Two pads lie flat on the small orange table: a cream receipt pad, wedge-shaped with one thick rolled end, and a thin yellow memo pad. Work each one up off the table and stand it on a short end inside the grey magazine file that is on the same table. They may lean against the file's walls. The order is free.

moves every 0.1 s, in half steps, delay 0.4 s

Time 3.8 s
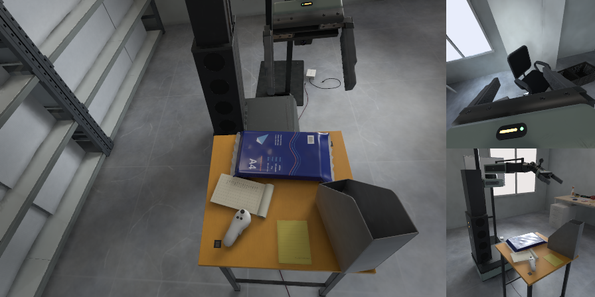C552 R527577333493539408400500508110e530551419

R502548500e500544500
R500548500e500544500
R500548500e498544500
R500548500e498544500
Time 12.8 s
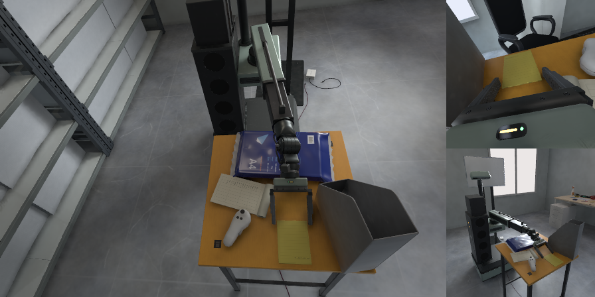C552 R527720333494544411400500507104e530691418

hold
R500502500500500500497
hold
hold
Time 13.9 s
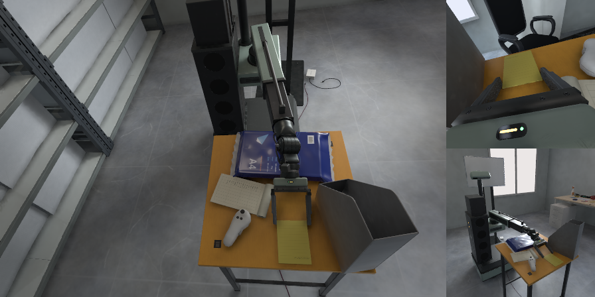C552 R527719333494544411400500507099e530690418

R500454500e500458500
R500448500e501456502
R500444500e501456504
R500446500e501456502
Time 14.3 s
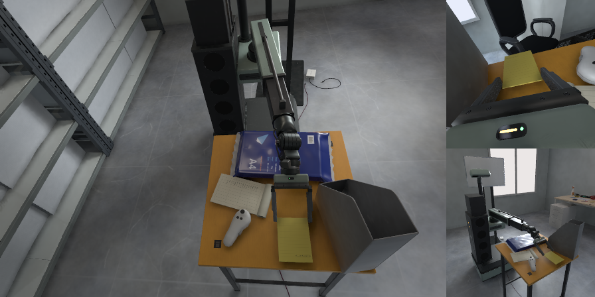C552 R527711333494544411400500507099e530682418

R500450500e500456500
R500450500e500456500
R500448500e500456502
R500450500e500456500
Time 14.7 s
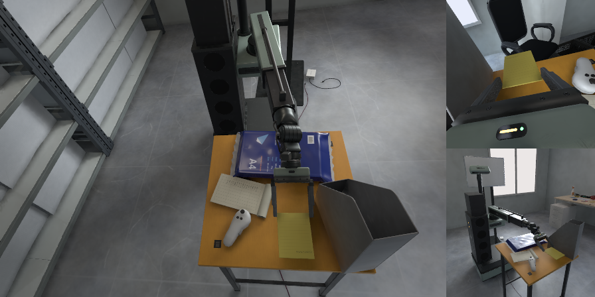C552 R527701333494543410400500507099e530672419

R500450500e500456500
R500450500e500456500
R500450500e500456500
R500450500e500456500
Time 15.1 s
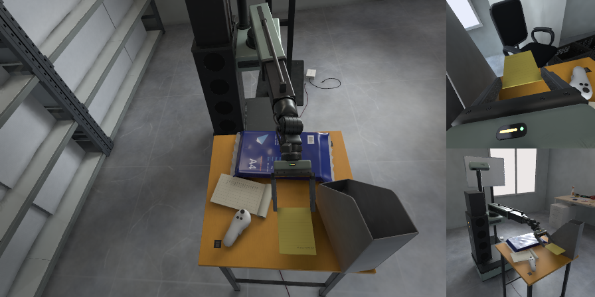C552 R527691333494543410400500507099e530662419

R500450500e500456502
R500448500e501456502
R500452500e500456500
R500452500e500456500
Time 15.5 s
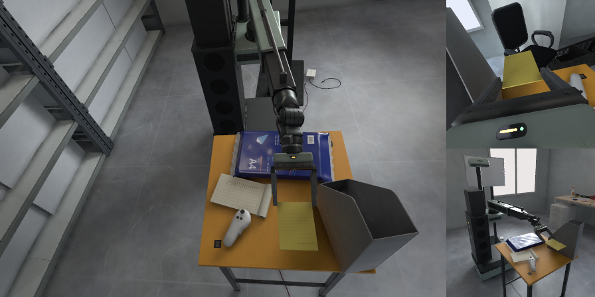C552 R527681333494543410400500507099e530652419

R500450500e500456500
R500448500e501456502
R500450500e501456502
R500450500e500456500
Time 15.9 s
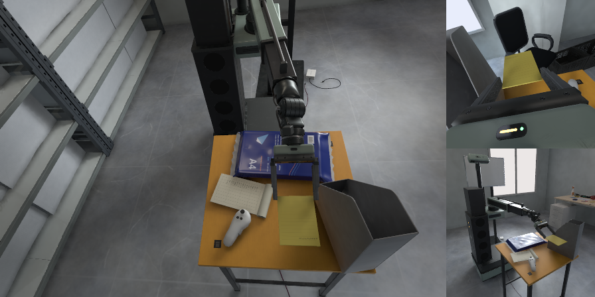C552 R527671333494543410400500507099e530642419

R500450500e500456502
R500450500e500456500
R500452500e500456500
R500450500e502456500
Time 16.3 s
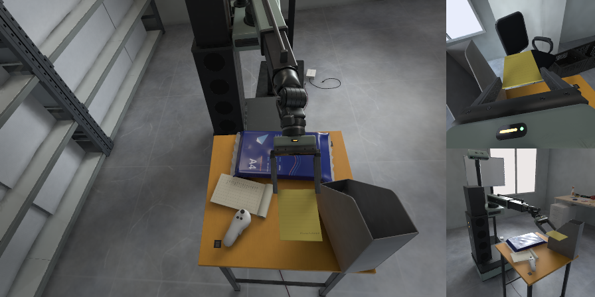C552 R527661333494543410400500507099e530632419

R500448500e501456502
R500448500e501456502
R500452500e500456500
R500452500e500456500
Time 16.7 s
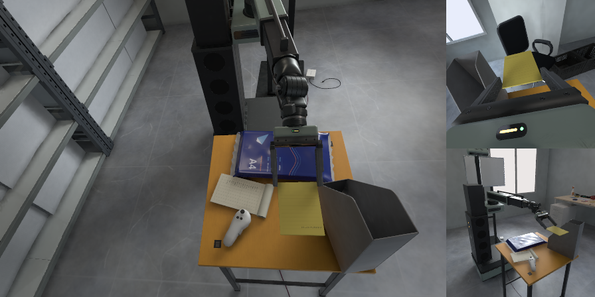C552 R527650333494543410400500507099e530622419

R500450500e502456500
R500450500e502456500
R500452500e502456500
R500454500e500456500
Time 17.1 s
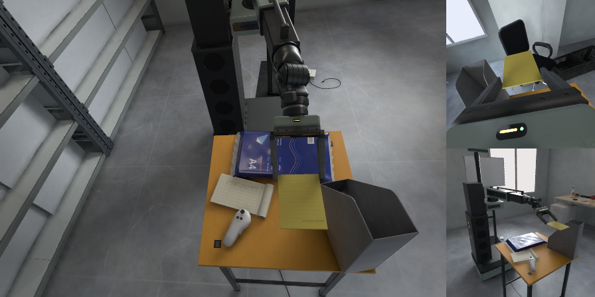C552 R527640333494543410400500507099e530612418

R500460500e500456498
R500468500e500464498
R500476500e500474500
R500484500e500484500
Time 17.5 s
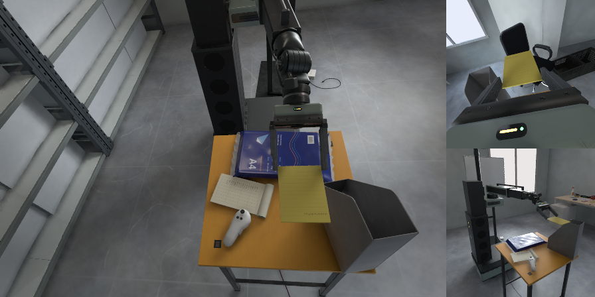C552 R527630333494544410400500507099e530602418

R500490500e502490500
hold
hold
hold
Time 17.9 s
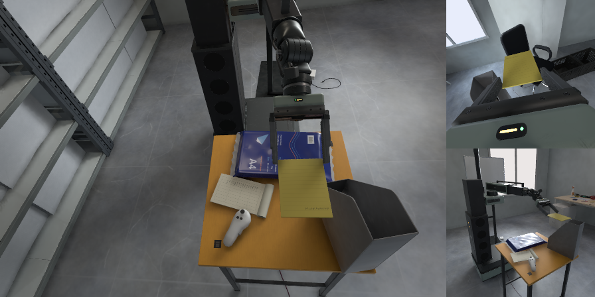C552 R527626333494544411400500507099e530596418

R510512527506504491500
R517526556513508483500
R522534576516512475500
R525540580519512472500
R529542581520512470500
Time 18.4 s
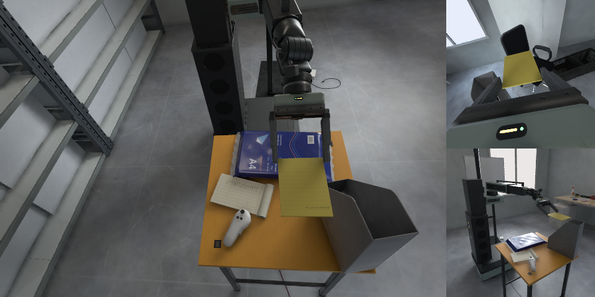C552 R528627335494546411400502508099e530596420

R530540579520514470500
R530538571520514470500
R531536565520514470500
R531534557520514470500
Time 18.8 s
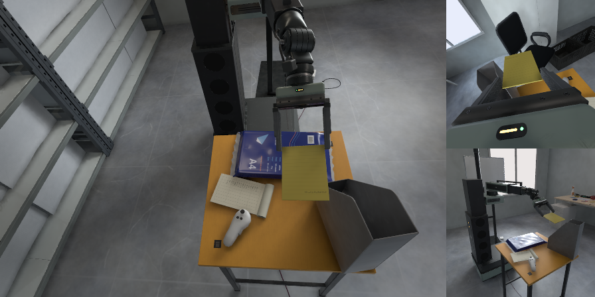C552 R533635352497558418404521518099e533596432

R531530549519514472500
R534528539519514472500
R533526533520516470500
R534524523520516470500
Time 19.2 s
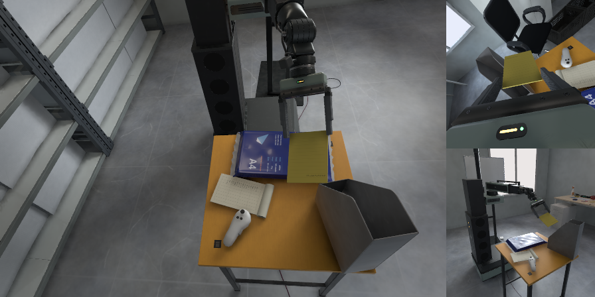C552 R539641365502567426412536531099e535596440

R535522515519516472500
R536520505521514472500
R536518495521516472500
R533516483521516474500
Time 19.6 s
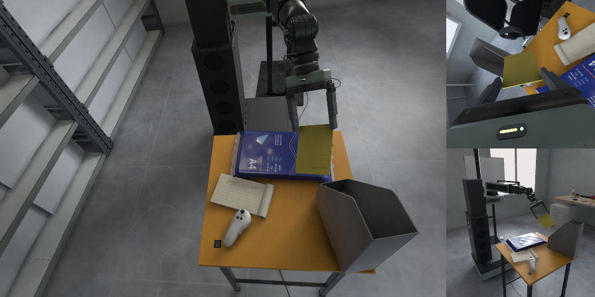C552 R546647373509576435426549546099e536596441

R535516476522516477500
R533516467524518477500
R533514459526518478500
R532514452526518480500
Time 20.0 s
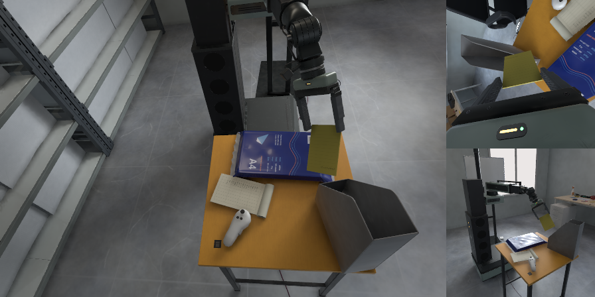C552 R555651373520582447445554564099e538596433

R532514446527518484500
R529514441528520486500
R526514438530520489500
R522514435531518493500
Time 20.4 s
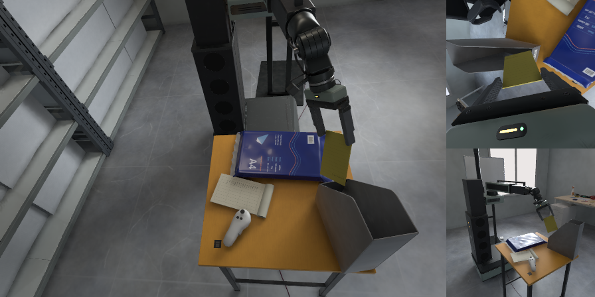C552 R562655364527588460464548580099e540596416

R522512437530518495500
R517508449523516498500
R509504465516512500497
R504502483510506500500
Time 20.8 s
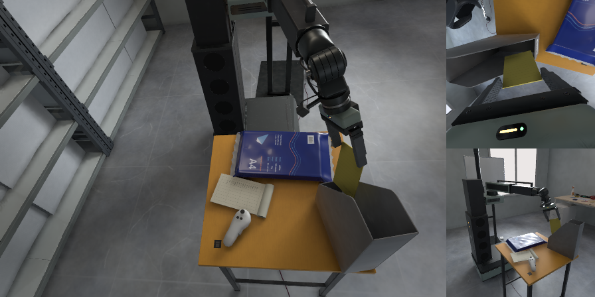C552 R568658351530593476480530593099e544596392

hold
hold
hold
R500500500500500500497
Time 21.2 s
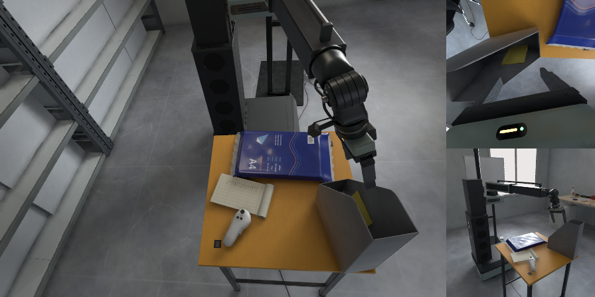C552 R570659343529595487488517598096e547596376

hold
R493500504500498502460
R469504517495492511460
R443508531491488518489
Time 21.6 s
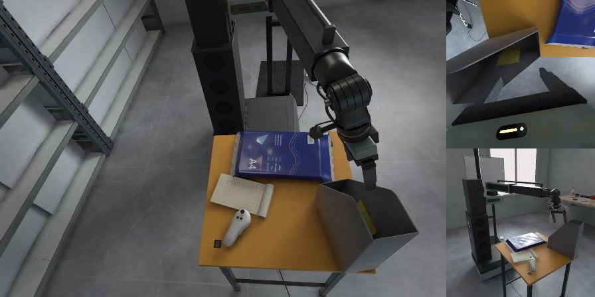C552 R570659343529595487489517598091e547596376

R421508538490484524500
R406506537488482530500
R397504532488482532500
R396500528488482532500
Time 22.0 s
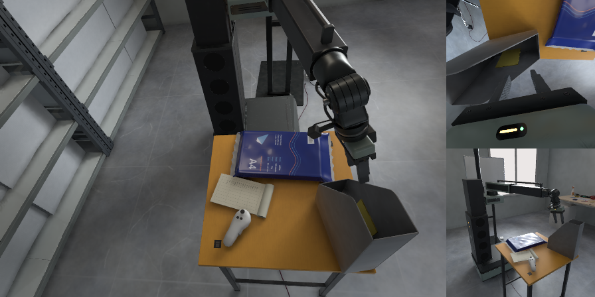C552 R564660346523596485482519597051e545596381

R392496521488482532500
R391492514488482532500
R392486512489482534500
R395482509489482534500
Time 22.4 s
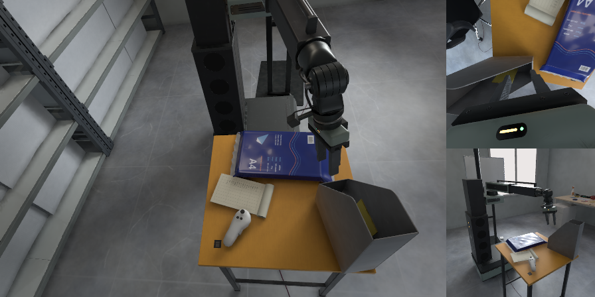C552 R546661353506598479467522592050e537596393

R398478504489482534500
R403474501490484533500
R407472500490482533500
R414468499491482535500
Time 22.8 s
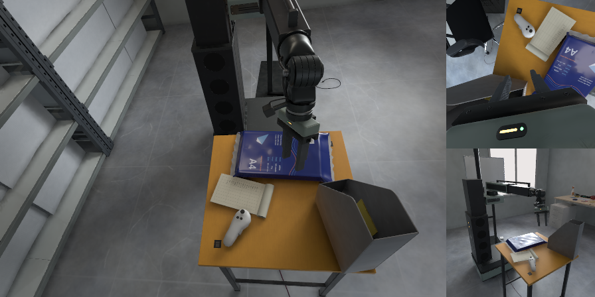C552 R519659356484594469448519583050e528596402

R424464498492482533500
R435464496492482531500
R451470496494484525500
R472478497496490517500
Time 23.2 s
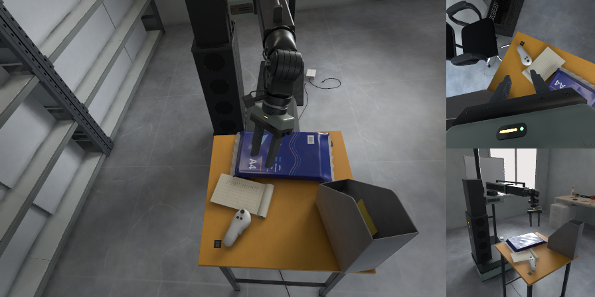C552 R501654356470587461435512575050e521596409

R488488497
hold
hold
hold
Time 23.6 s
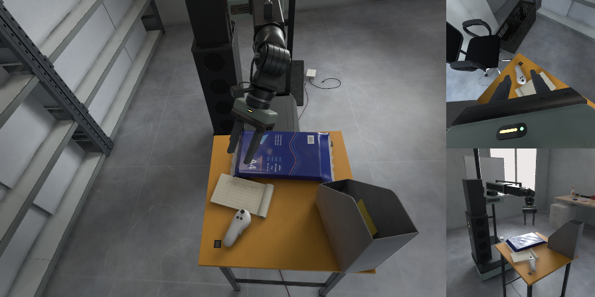C552 R489648356459577452425501566050e517596413

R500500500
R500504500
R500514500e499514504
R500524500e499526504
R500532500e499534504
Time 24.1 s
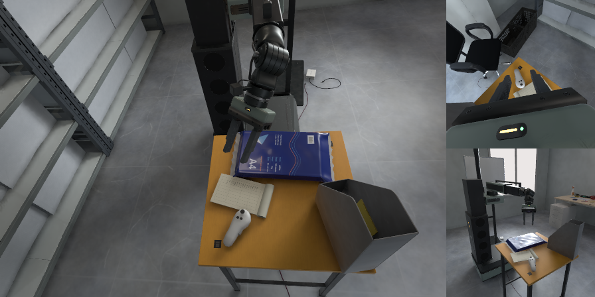C552 R488647355457576451425500566050e517596413

R500540500e498538501
R500548500e498544501
R500554500e494544499
R500554500e494544499
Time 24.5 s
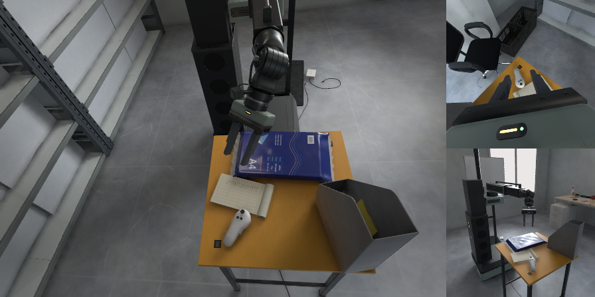C552 R488653355457576451425500566050e517600413

R500552502498498501500e496544499
R500552502e498544500
R500550500497500503500e500544498
R500550498e500544498
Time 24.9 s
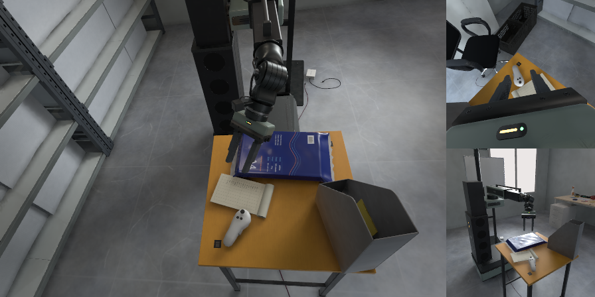C552 R488662355458577452425500566050e516610413

R502550500e500544498
R500550500e500544500
R500550500e500544500
R500550500e498544500
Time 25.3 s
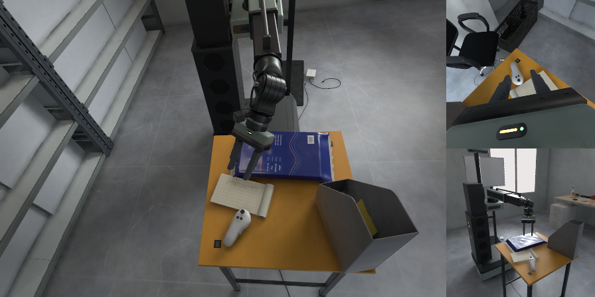C552 R488672355458577452424500565050e516620413

R500550500e498544500
R500550500e498544500
R500550500e500544500
R500552500e498544500
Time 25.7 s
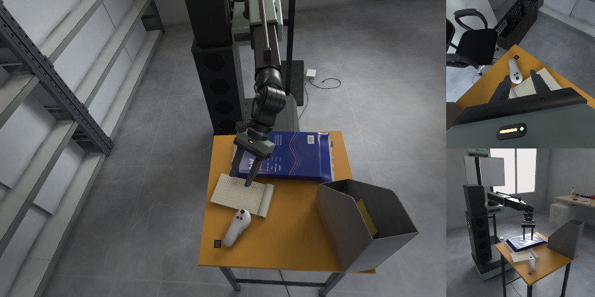C552 R488682355458577452424500565050e516630413

R500550500e498544500
R500552500e498544500
R502552500e500544500
R500550500e500544500
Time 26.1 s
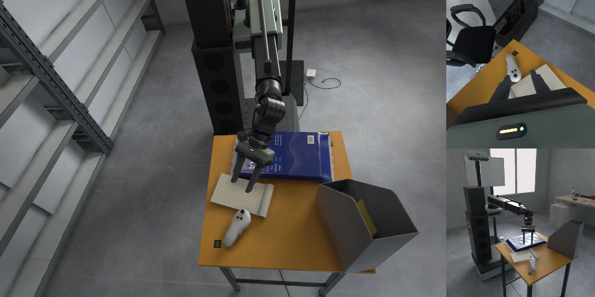C552 R488692355458577452424500565050e516640413

R500550500e500544502
R500550500e500544500
R500550500e500544500
R500546500e501544502
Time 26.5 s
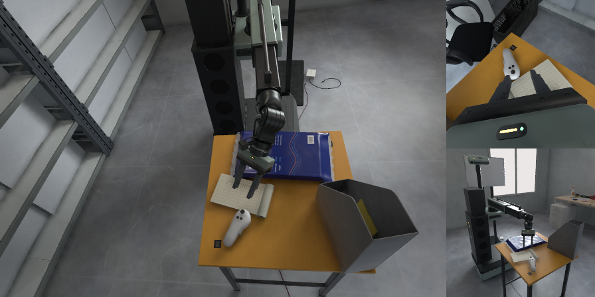C552 R488702355458577452424500565050e516650413

R500538500e503544505
R502528500e503534505
R502518500e501520502
R500508500
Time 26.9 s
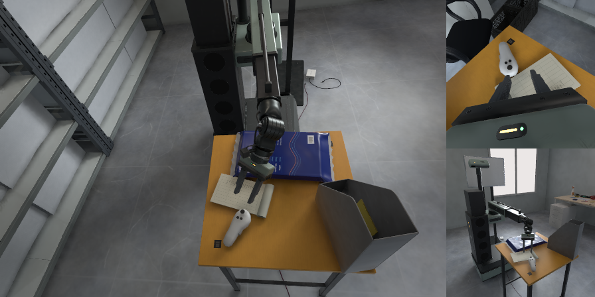C552 R488712355458577452424500566050e516660413

hold
hold
hold
hold
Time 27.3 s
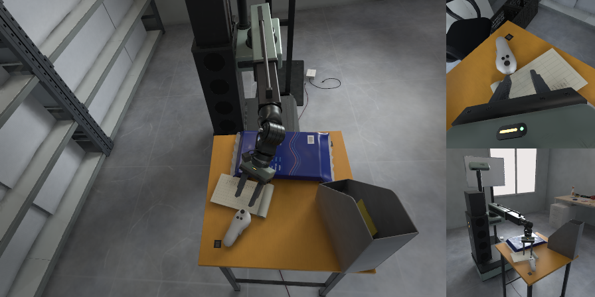C552 R488716355457576451424500566050e517665413

R503502503500500498500
R507504506
R507506506502500499500
R505506503502500499500
R505506503503500497500
R505506505
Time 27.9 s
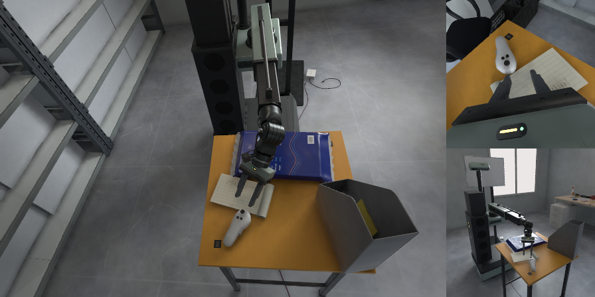C552 R489716356458577451424500566050e517665414

R505506505502500499500
R505506505502500499500
R505506505503500497500
R503504505503500497500
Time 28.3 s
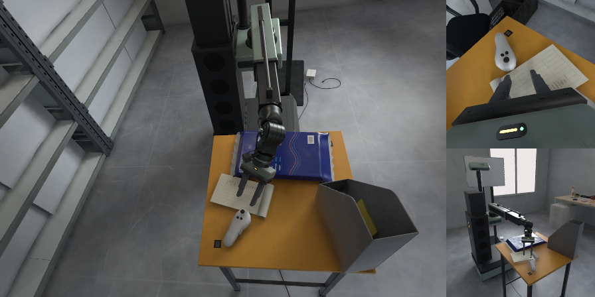C552 R490718357459578453424500566050e517665414

R503504505503500497500
R505504505505500497500
R505504505
R505506505502500499500
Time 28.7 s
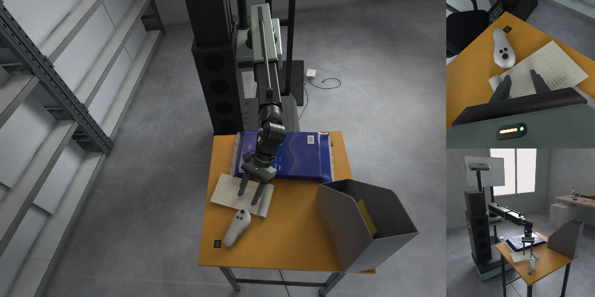C552 R491719358461580454424500565050e517665414

R505506505503500497500
R505506505503500497500
R505506505503500497500
R500500500500500500500
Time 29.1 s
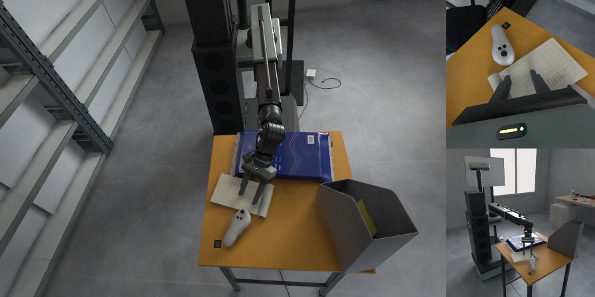C552 R492720359462581456424500565050e517665414

hold
hold
hold
hold
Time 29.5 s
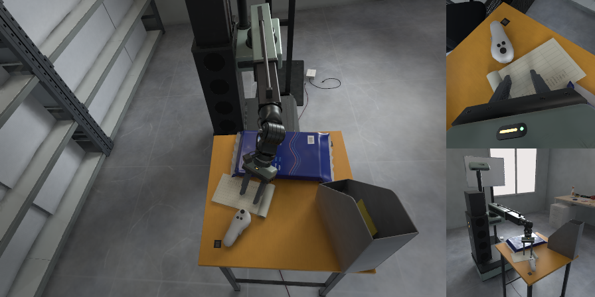C552 R493720360463583457424500565050e517665414

hold
R500502500500500498500
R500504500502500499500
R498504501502496499500
R495504505500490498500
R492502508500488500500
R487502509502486500500
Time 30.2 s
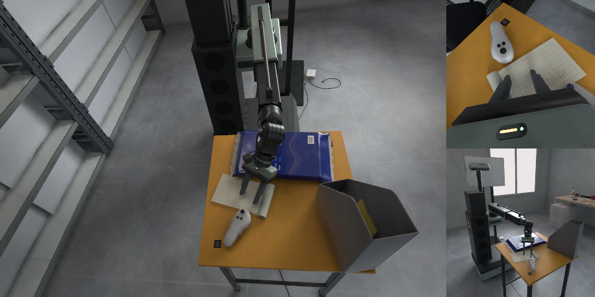C552 R492721360463583457424500565050e517665413

R487502509502484500500
R487502511502484499500
R487502509502488499500
R488502505500490500500
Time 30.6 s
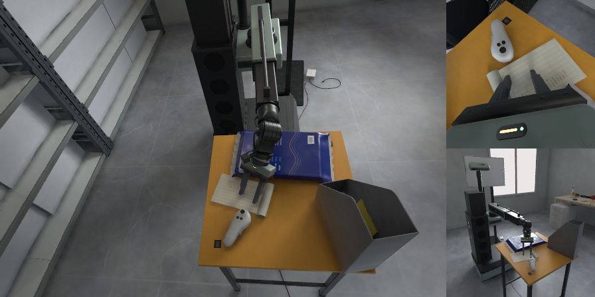C552 R491721361467583455420500560050e514665417

hold
hold
hold
R498502500
